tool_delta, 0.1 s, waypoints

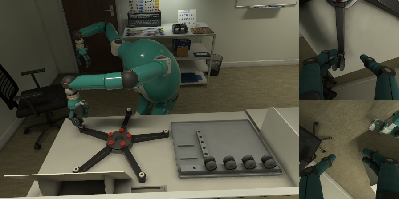R -554 680 1524, -1 100 0, 88 0 -47, 67, tips 0 -43 145, 12 41 147, -12 42 147. L -414 722 881, 0 100 0, -42 0 -91, 55, tips 0 37 146, 12 -36 147, -12 -36 147. Base. Camera 872, -2 56 83, 100 3 0

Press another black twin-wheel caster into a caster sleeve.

R500500500500500501501t500500500i500501500m500500500 L594555495500499498501t500499500i500499500m500499500 B500500500
